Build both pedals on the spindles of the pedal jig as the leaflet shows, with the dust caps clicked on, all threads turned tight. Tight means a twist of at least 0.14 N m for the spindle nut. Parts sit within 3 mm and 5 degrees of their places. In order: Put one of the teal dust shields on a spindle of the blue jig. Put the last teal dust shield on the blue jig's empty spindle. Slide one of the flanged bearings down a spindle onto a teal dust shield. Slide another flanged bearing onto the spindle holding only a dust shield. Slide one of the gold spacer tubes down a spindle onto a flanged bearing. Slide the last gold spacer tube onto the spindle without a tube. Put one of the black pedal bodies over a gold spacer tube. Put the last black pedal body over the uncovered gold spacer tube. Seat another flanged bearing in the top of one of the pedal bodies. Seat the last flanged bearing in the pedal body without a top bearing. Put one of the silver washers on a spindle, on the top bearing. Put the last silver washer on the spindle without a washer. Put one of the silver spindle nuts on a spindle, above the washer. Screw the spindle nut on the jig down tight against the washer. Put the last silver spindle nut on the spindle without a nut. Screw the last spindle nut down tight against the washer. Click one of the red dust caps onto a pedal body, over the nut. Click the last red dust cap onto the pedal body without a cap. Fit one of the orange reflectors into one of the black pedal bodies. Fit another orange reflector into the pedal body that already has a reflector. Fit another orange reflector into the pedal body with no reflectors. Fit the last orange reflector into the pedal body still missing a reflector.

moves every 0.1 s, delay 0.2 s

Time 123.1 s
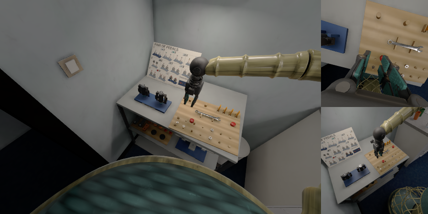C550 R547631370499600501586501450032e646542306

R541516471e531511462
R541516471e528510461
R539515473e527512460
R535516475
R526521482
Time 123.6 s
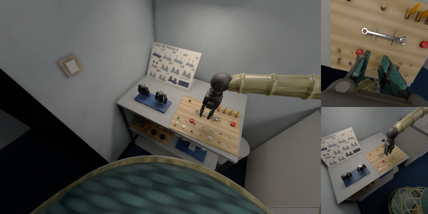C550 R567639355499600501587501450032e660546288

R517524489499500499500
R507520495
R502514498
R500507499
hold
